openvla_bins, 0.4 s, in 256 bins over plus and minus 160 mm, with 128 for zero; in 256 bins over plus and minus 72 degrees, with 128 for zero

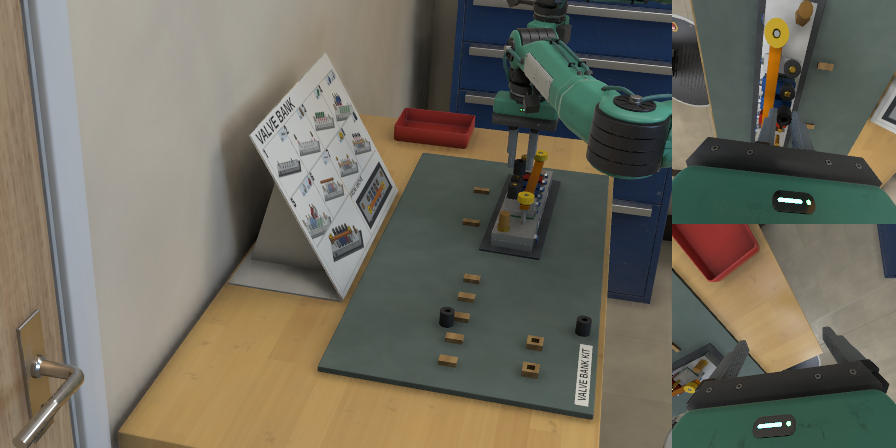R 435 -314 2132, -2 89 46, 57 -37 73, 110. L 331 -112 1814, -2 89 46, -95 -16 26, 21. Base. Camera 837, 2 -89 -46

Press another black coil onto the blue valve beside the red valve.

128 128 128 128 128 128 255 127 143 135 128 128 128 0 128 128 128
